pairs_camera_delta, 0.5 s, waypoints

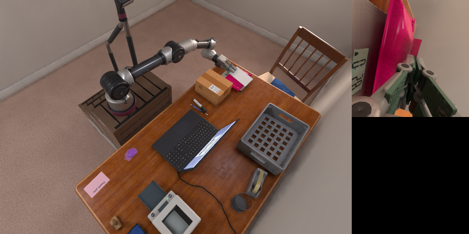R 429 -350 1425, 77 61 -19, 11 -42 -90, 0. Camera 1118, 0 -52 -86

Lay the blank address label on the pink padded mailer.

position x=+0 y=+0 z=+0 grip=+13
